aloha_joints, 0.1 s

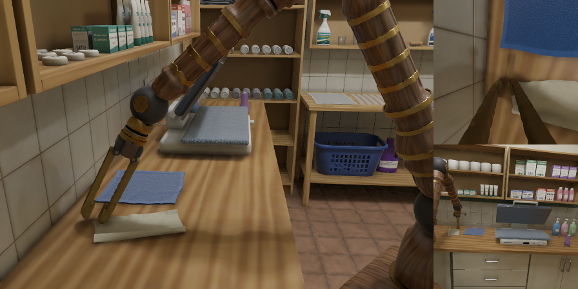R joints -47 25 108 22 21 56, 620 704 933, 22 43 -88, -41 -78 -48, 20. Camera -241 1030 1415, 72 -62 -32, -65 -76 0
[-0.820, 0.436, 1.881, 0.377, 0.359, 0.981, 0.15]

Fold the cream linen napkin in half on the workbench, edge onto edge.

[-0.825, 0.412, 1.879, 0.328, 0.384, 1.030, 0.15]
